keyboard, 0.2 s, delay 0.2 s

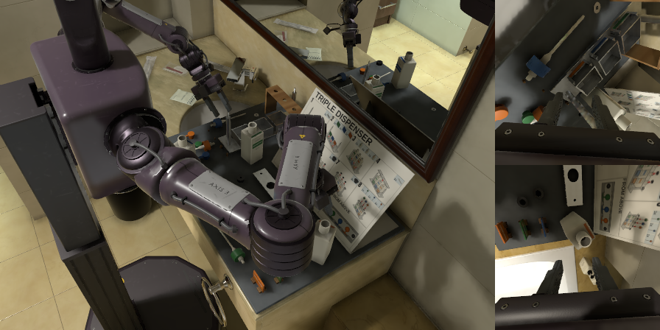R 186 850 615, 30 95 -5, 83 -24 51, 46. L -79 965 1153, 50 77 -39, 80 -59 -15, 46. Base. Camera 1080, 1 73 68, 100 -1 0

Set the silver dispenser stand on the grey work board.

L> a1 r2 s7 i8 e15 l12
